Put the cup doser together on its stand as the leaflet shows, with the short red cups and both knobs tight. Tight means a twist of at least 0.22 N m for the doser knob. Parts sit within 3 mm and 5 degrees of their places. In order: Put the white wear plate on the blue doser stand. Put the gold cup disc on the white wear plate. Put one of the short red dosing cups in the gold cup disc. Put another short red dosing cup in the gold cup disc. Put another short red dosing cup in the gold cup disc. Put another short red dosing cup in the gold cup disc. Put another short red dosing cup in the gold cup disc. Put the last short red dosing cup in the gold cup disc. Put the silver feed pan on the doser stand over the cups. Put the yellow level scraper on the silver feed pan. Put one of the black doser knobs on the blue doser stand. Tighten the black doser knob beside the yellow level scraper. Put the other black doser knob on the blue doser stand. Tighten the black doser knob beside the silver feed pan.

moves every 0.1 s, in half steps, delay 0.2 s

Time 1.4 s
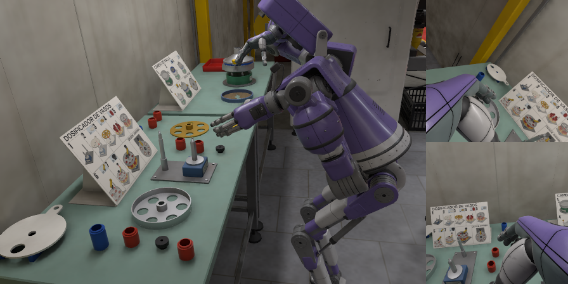C526 R530582599467579448413497550096t515488623i521606624m504606625r487607622e567581678 L503596494451541577576477561096t515512623i521394624m504394625r487393622e581637462

hold
L503500500496504499500
L506498499486508499500
L510496498478514498500
L513494497474518497500
L514494499470520496500
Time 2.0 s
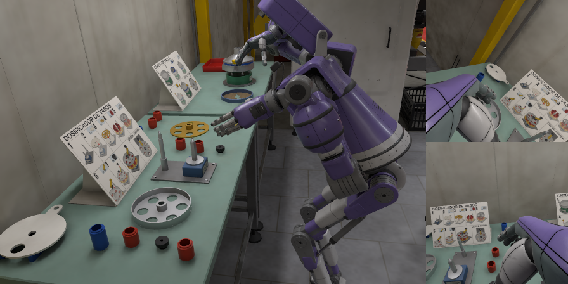C526 R530582599467579448413497550096t515488623i521606624m504606625r487607622e567581678 L504596494454546576578481560096t515512623i521394624m504394625r487393622e581636461

L516494500470520496500
L514494499470520496500
L514494499470520496500
L514496499471518497500e493470486
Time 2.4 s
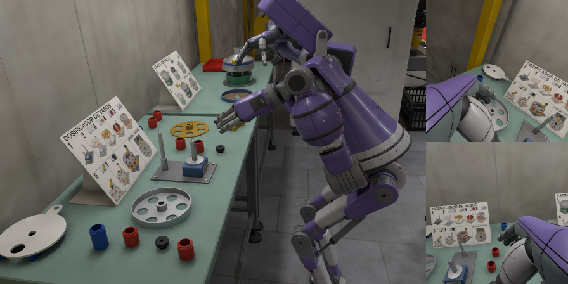C526 R530582599467579448413497550096t515488623i521606624m504606625r487607622e567581678 L508595493465562570585490551096t515512623i521394624m504394625r487393622e578631458

L514496501471518497500e504466485
L513496500474518497500e505466488
L510496500478514498500e505468491
L506498499486508499500e508480494
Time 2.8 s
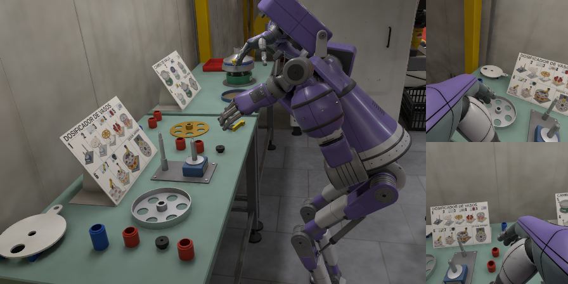C526 R530582599467579448413497550096t515488623i521606624m504606625r487607622e567581678 L511595493476577559591498540096t515512623i521394624m504394625r487393622e577624455

hold
hold
hold
B501501502
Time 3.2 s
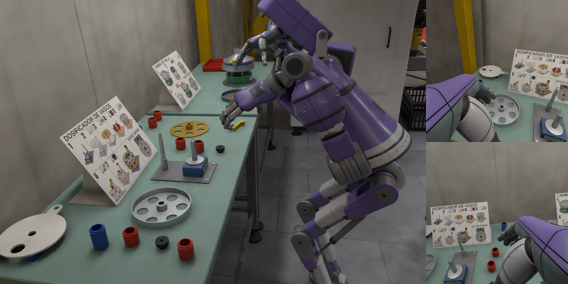C526 R530582599467579448413497550096t515488623i521606624m504606625r487607622e567581678 L512595492480582553593500536096t515512623i521394624m504394625r487393622e578620453

B503504506
L500500500 B507507512
B511512518
B514516524
B517519530
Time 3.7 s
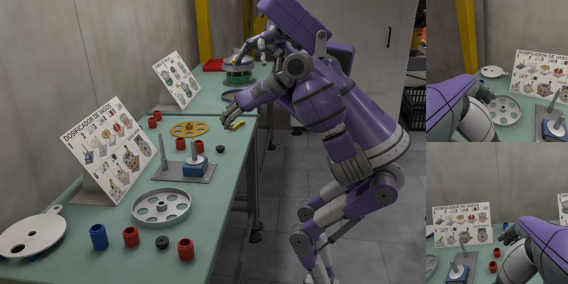C526 R528582597468579447413497549096t515488623i521606624m504606625r487607622e564581677 L512595490478582553593500537096t515512623i521394624m504394625r487393622e578620452

B520523536
B522526541
B524529545
B527532550
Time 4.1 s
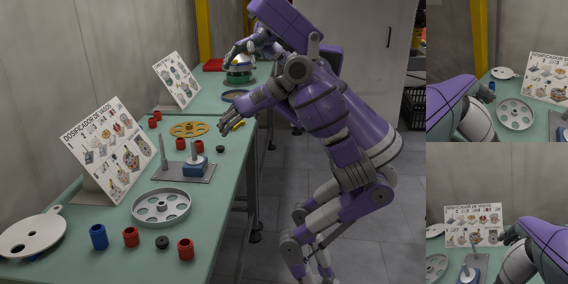C526 R516582586473579445409497541096t515488623i521606624m504606625r487607622e545581668 L509595478474582551589500545096t515512623i521394624m504394625r487393622e578620445

B529535554
B531537556
B532539560
B534541563
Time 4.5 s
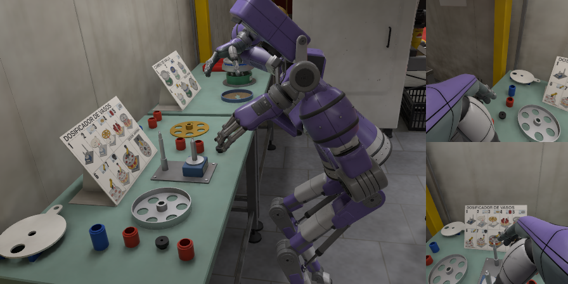C526 R500582568480579442405497530096t515488623i521606624m504606625r487607622e516581650 L507595459468582548583500556096t515512623i521394624m504394625r487393622e580620434

B534542564
B535542564
B535543566
B534542565
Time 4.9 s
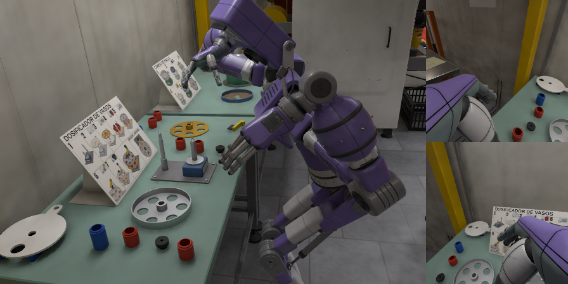C526 R480582534492579439401497510096t515488623i521606624m504606625r487607622e483581622 L508595430459582540571500571096t515512623i521394624m504394625r487393622e584620421

B534543565
B534542564
B533540561
B532538559
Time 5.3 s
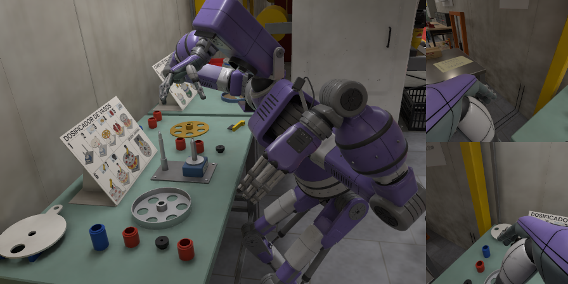C526 R468582500503579438400497491096t515488623i521606624m504606625r487607622e454581586 L515595402453582532556500583096t515512623i521394624m504394625r487393622e592620408

B530535554
B528534552
B525530547
B523527542
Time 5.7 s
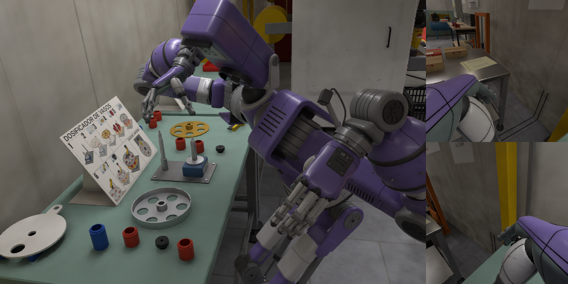C526 R463582466514579440403497475096t515488623i521606624m504606625r487607622e434581549 L526595378448582523541500591096t515512623i521394624m504394625r487393622e600620397

B521524537
B518521533
B515517527
B512513521
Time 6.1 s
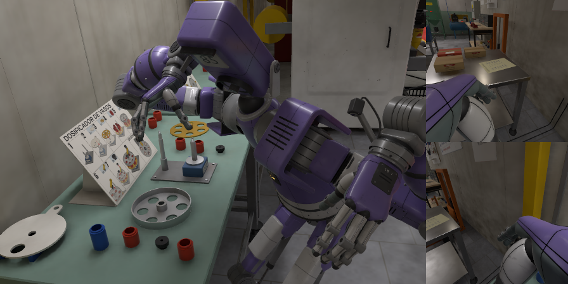C526 R463582442521579442407497463096t515488623i521606624m504606625r487607622e424581520 L537595362445582517529500596096t515512623i521394624m504394625r487393622e608620390

B509510515
B505505509
hold
hold
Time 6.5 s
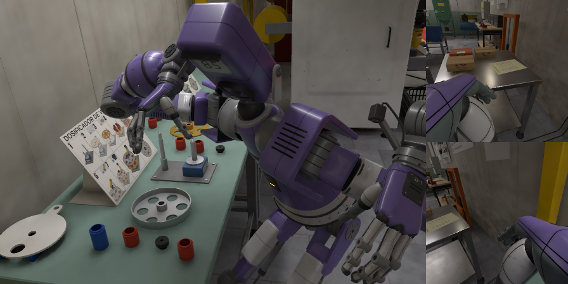C526 R464582429525579444410497457096t515488623i521606624m504606625r487607622e420581505 L543595354444582513523500597096t515512623i521394624m504394625r487393622e612620387

hold
hold
hold
hold
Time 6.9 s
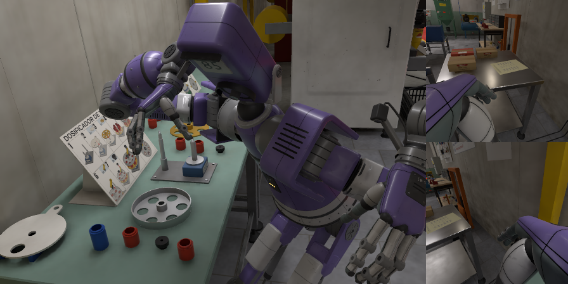C526 R464582428525579444410497456096t515488623i521606624m504606625r487607622e420581504 L543595354444582513522500597096t515512623i521394624m504394625r487393622e612620387

Ri501500500r500495501
Rm501500500r500472499
Ri502500500m502500500r501440477
Rr502442452
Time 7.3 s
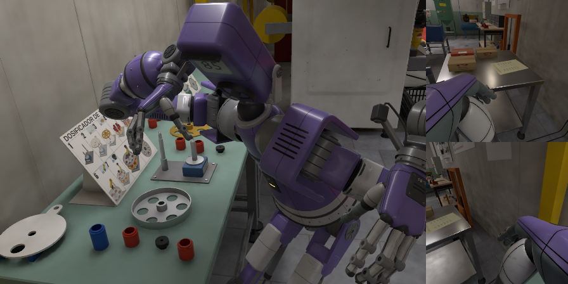C526 R464582428525579444410497456096t515488623i522605624m504606625r487603622e420581503 L543595354444582513522500597096t515512623i521394624m504394625r487393622e612620387

Rr505467452
Rr502492468
hold
Rr500500494
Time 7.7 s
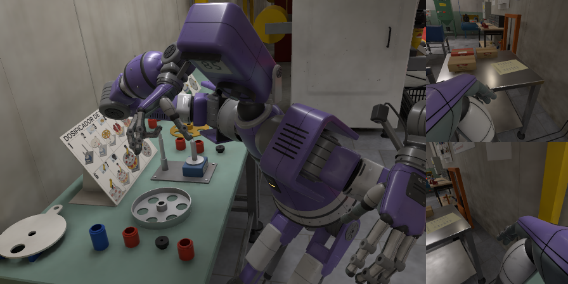C526 R464582428525579444410497456096t515488623i523606624m506606625r490540575e420581503 L543595354444582513522500597096t515512623i521394624m504394625r487393622e612620387

R488504498t500504501i501496501m500496500e500504513
R460512498t500507502i500494502e500512547
R429522501501502498500t500501500i500497501m500499500e498532568
R406532507503506500500t500501500m500498500e500548575
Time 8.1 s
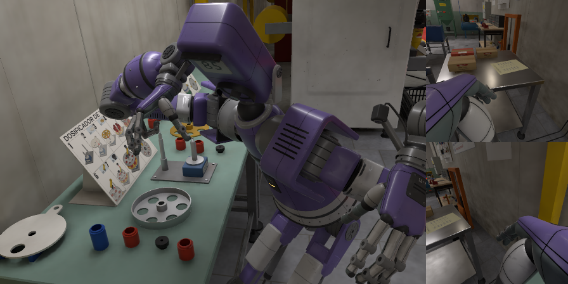C526 R463583428525579444410497456096t515489623i523604625m506605625r490540566e420581504 L543595354444582513522500597096t515512623i521394624m504394625r487393622e612620387

R398540517506512499500
R400542526508518499500
R404546532511520499500
R401550538513524500500
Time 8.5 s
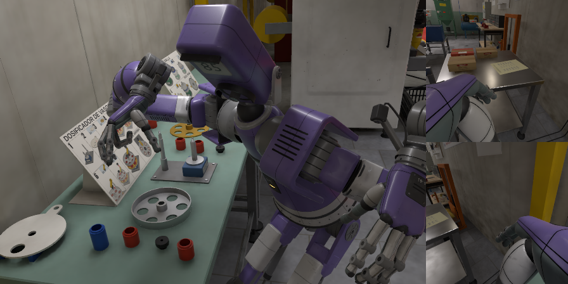C526 R443590430523580445408499461095t515492624i523601626m506602625r490540566e420590519 L543595354444582513522500598096t515512623i521394624m504394625r487393622e612620386

R406550539513524500500
R406548539513524500500
R406548539513522500500
R406548539513524500500
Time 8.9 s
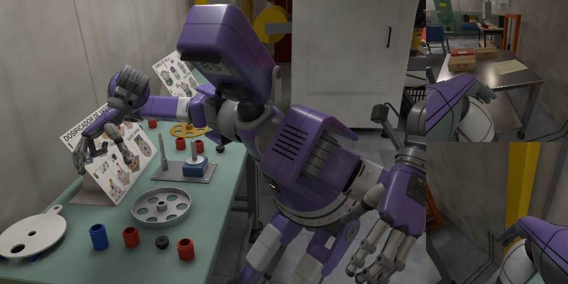C526 R423600438515585449403503477094t515492624i523601626m506601625r490540566e422596531 L543595354444582513522500597096t515512623i521394624m504394625r487393622e612620386

R404548537513524500500
R404550537513524500500
R403550539513524500500
R406548539513524500500
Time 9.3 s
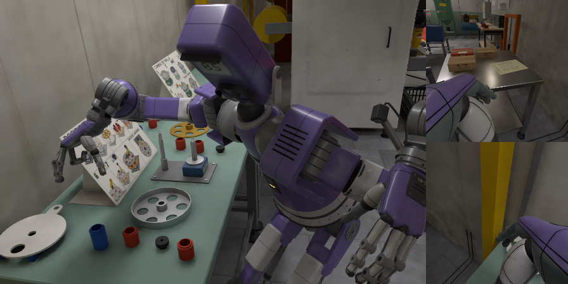C526 R402610446507589455400505493094t515492624i523601626m506601625r490540566e425600537 L543595354444582513522500597096t515512623i521394624m504394625r487393622e612620386

R404548537513524500500
R401550538514524499500e498504493
R403550536513524500500
R405548536513522500500
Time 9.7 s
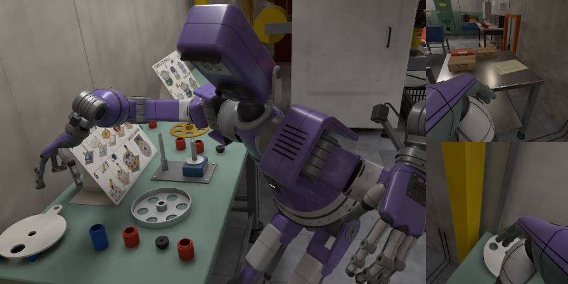C526 R382621455502593463401506510094t515492624i523601626m506601625r490540566e426602539 L543595354444582513522500597096t515512623i521394624m504394625r487393622e612620386

R405550536513522500500
R403548536513524500500
R404548535512524502500
R404550535513524500500
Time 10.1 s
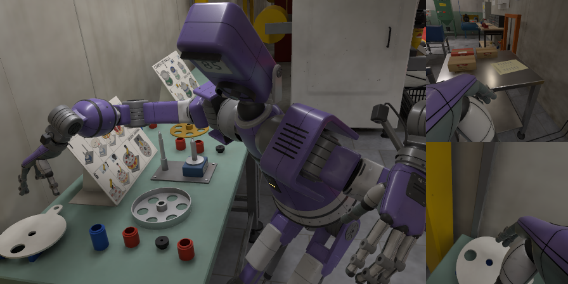C526 R362631464498596472404505527094t515492624i523601626m506601625r490540566e424604535 L543595354444582513522500597096t515512623i521394624m504394625r487393622e612620387

R405552533513524500500
R412558531513522503500
R427564525512520502500
R459562512509516502500
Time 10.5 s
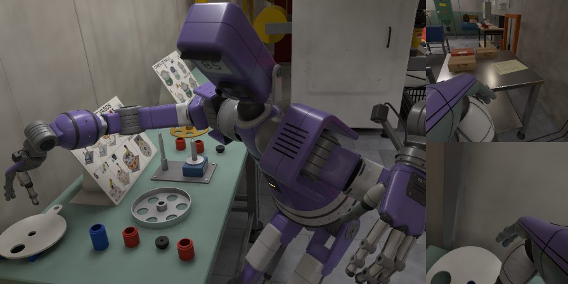C526 R342642472495598482410503543094t515492624i523601626m506601625r490540566e421606524 L543595354444582513522500598096t515512623i521394624m504394625r487393622e612620387

R487546500506510502500
R498526496
hold
hold
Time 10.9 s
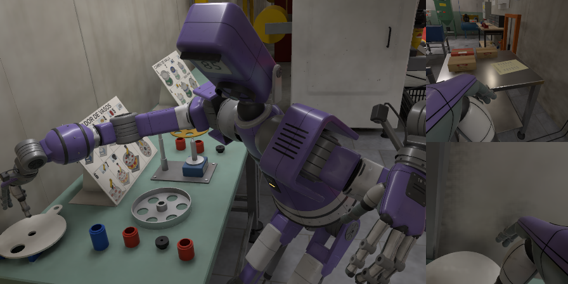C526 R335654475494599489414500551094t515492624i523601626m506601625r490540566e420608514 L543595354444582513522500597096t515512623i521394624m504394625r487393622e612620387

hold
R498518499
R497540497499500502500
R497552495
R497554495
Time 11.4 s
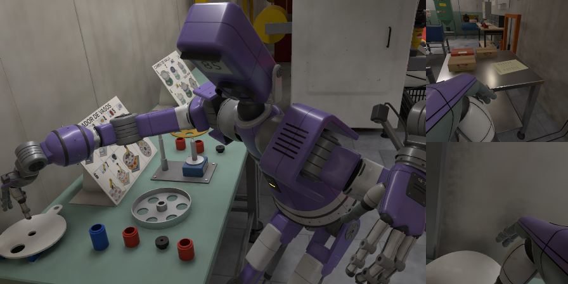C526 R334655475493599489414500551094t515492624i523601626m506601625r490540566e420609513 L543595354444582513522500597096t515512623i521394624m504394625r487393622e612620387

R497550495
R497542497
R497524500
hold
